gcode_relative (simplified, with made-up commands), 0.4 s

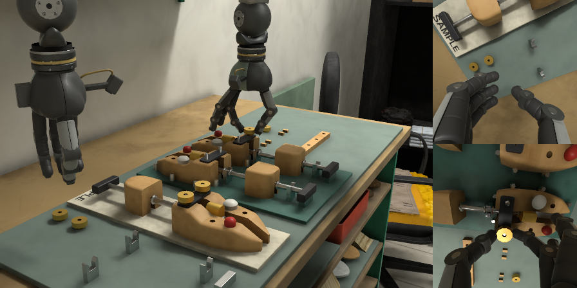R 542 -111 989, -1 0 -100, 98 19 0, 22, tips 0 -21 145, 23 77 145, 0 18 147, -23 78 145. L 596 351 1039, 0 0 -100, -88 47 0, 20, tips 0 19 145, 23 -18 147, 0 -18 147, -23 -18 147. Base. Camera 52 790 1320, 51 -79 -34, -84 -54 1

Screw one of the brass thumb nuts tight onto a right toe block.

T1 G91 G1 X-0.4 Y0.2 Z1.2 A0.1 B-0.3 C48.3 S27.3
T1 M100 (thumb) 0.0 -4.1 0.3
T1 M100 (index) 0.0 2.9 -0.9
T1 M100 (middle) 0.0 3.8 0.4
T1 M100 (ring) 0.0 3.1 -1.1
T2 G91 G1 X0.0 Y0.0 Z0.0 A0.0 B0.0 C0.0 S19.4
